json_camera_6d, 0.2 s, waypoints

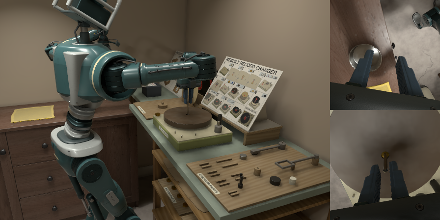R 113 -44 1343, -1 94 35, 92 -13 38, 15. L -366 -267 1665, -1 95 31, -12 31 -94, 36. Base. Camera 583, 1 -94 -35
{"right": {"position": [0.113, -0.044, 1.343], "rotation": [-0.397, -0.325, 0.858, 0.918, -0.128, 0.377], "gripper": 0.015}, "left": {"position": [-0.366, -0.267, 1.665], "rotation": [0.992, 0.049, -0.112, -0.122, 0.310, -0.943], "gripper": 0.036}, "base": [0.000, 0.000, 0.000]}

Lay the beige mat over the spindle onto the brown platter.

{"right": {"position": [0.101, -0.067, 1.343], "rotation": [-0.536, -0.304, 0.787, 0.844, -0.195, 0.499], "gripper": 0.015}, "left": {"position": [-0.366, -0.267, 1.666], "rotation": [0.993, 0.048, -0.112, -0.122, 0.310, -0.943], "gripper": 0.036}, "base": [0.000, 0.000, 0.000]}
